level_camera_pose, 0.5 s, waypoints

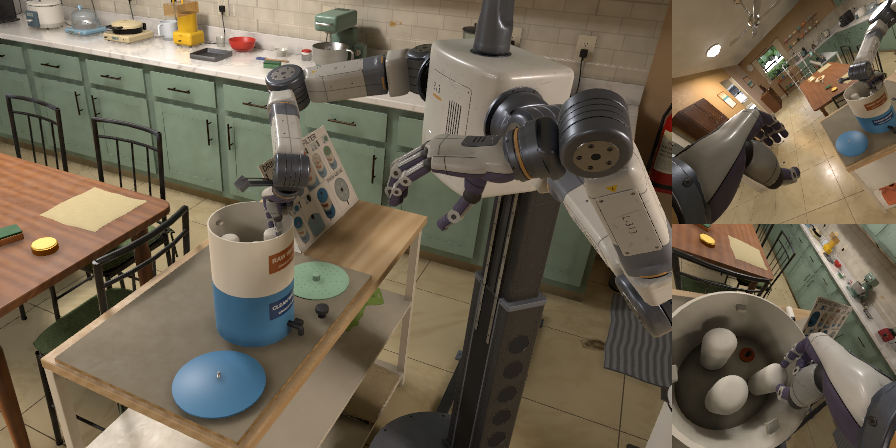R -129 693 1211, 0 100 1, -33 -1 94, 13, tips 8 28 123, 16 68 125, 7 44 70, -10 41 62, -21 40 56. L 122 342 665, -37 91 17, 82 41 -39, 50, tips 15 -14 125, 21 -79 125, 4 -79 125, -13 -80 121, -27 -82 110. Base. Camera 1776, 1 49 87, 100 -3 0
R468673553500600501467499594013t500500500i500500500m500500500r500500500l500500500 L531586416463591517582541461050t500500500i500500500m500500500r500500500l500500500 B500500500

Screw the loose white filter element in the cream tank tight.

R468666553499600500467499594015t503497501i500501500r500499501l501499501 L530586416463591517582541461050
